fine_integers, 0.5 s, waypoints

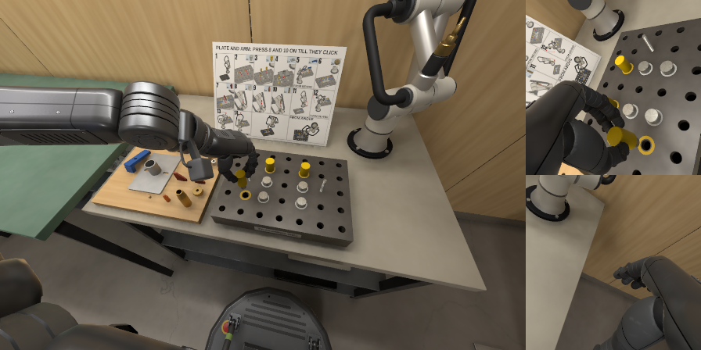R 348 -423 241, 0 0 -100, 99 -17 0, 96, tips 15 -12 123, 21 106 124, 4 106 125, -13 107 122, -28 104 102. L 399 133 143, 0 1 -100, -73 68 0, 17, tips 16 -30 124, 24 -61 125, 6 -62 125, -10 -42 56, -22 -41 51. Base. Head 12 44. Camera 153 15 493, 58 15 -80, 20 -98 -4
34772,-42271,24117,24047,20207,21,9600,1497,-1205,12306,2109,10565,12424,396,10633,12532,-1253,10669,12163,-2814,10436,10223,39909,13269,14279,-12526,28773,92,1693,1595,-2974,12419,2367,-6109,12481,638,-6225,12513,-1033,-4244,5603,-2179,-4137,5070,0,0,0,2092,7674

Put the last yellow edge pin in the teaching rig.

34818,-42174,24128,24039,20206,12,9600,1492,-1200,12307,2112,10562,12425,393,10631,12533,-1256,10666,12164,-2816,10434,10224,39739,13076,11029,-12607,28807,29,216,1495,-4574,11919,2230,-5426,12221,593,-5390,12184,-1007,-4204,5634,-2119,-4091,5099,0,-4,-2,2085,7672
